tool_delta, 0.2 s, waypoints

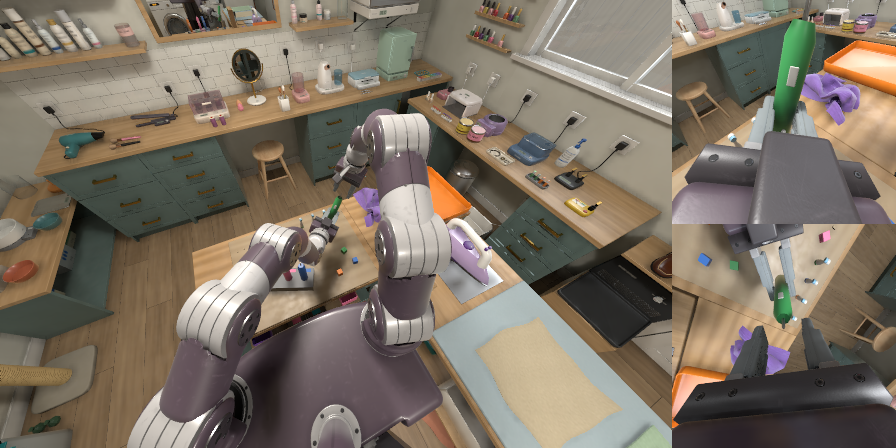R 25 584 569, -23 97 9, -88 -24 42, 44. L -14 701 555, 32 20 93, 89 26 -37, 26. Base. Camera 868, 0 81 58, 100 0 0

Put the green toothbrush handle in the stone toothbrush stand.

R507500536499500501500 L500500500500500500474 B500500500
